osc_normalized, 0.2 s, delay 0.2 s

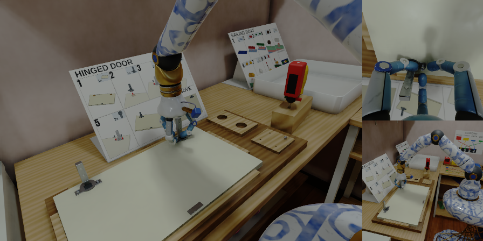R 591 -73 51, 0 -1 -100, 43 90 0, 20, tips 0 -18 133, 16 10 133, -15 9 132. Base. Camera 136 256 416, 69 -54 -48, -65 -76 -9

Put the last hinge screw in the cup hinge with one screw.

[-0.223, -0.060, 0.052, -0.001, -0.003, -0.007, 0.71, 0.000, 0.000, 0.000, 0.000, 0.000, 0.000, 0.000, 0.000, 0.000, 0.000, 0.000, 0.000]
